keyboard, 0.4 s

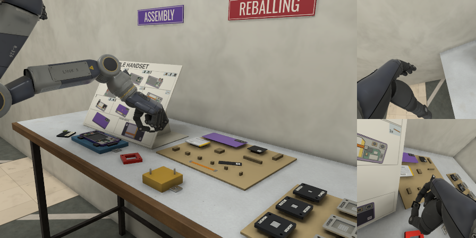R -76 267 848, 7 99 8, 100 -7 -4, 5, tips 18 32 107, 18 60 108, 7 45 63, -10 43 56, -22 42 51. L -610 -111 1266, 0 100 0, -40 0 -92, 96, tips 15 12 123, 21 -106 124, 4 -106 125, -13 -107 122, -28 -104 102. Base. Camera 335, 0 25 97, 100 -1 0

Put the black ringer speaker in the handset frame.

R> a74 w51 k2 q16 l1 x5
